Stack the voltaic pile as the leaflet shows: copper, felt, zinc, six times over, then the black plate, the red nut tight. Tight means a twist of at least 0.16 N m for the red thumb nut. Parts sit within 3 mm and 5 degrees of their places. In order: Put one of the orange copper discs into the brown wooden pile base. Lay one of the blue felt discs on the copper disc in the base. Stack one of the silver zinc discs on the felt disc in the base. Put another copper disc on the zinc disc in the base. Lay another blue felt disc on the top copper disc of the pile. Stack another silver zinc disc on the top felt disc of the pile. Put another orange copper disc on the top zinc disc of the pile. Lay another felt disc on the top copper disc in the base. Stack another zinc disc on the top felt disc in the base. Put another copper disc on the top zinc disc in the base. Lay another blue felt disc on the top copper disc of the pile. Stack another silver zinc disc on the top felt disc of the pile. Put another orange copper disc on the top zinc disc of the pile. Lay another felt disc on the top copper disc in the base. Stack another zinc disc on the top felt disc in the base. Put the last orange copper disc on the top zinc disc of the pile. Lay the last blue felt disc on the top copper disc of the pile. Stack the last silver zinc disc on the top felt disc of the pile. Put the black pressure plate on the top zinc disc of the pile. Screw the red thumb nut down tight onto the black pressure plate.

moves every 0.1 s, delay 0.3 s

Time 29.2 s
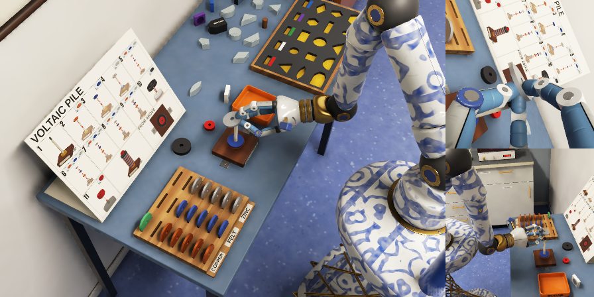C555 R506754448401517500492452587001t500492645i510506646m494501645e575662444

hold
hold
hold
hold
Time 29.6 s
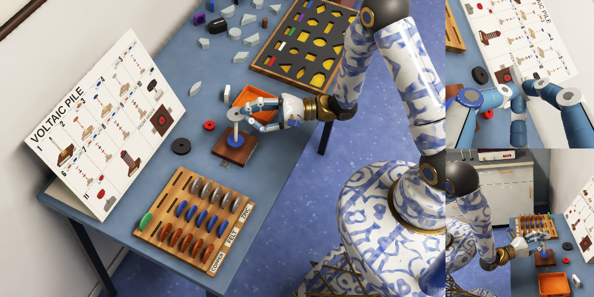C555 R508756453400507496493450586001t500492645i510506646m494501645e576670451

hold
R499500500
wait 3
R501500500
R501501500
R501505500
R500508500
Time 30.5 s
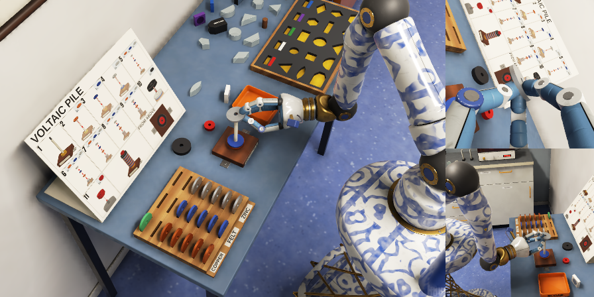C555 R507756453400507496493450586001t500492645i510506646m494501645e575670451

R500512500
R500516500
R500521500
R500525500e491525509
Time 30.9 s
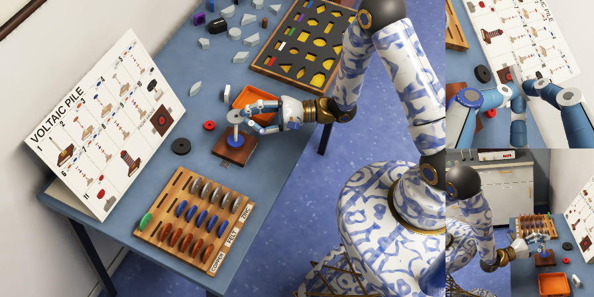C555 R507759453400507496493450586001t500492645i510506646m494501645e575672452

R501529500
R500531500500500500500
R500526500
R501519500
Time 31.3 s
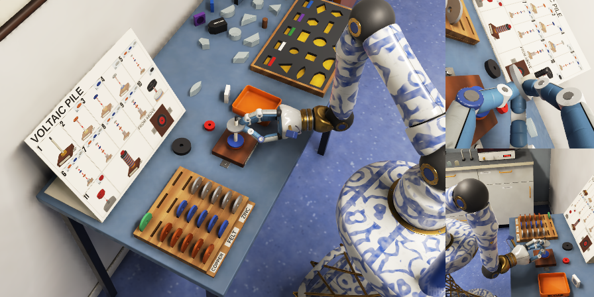C555 R507769453400507496493450586001t500492645i510506646m494501645e572681456

R501510500
R500503500
hold
hold
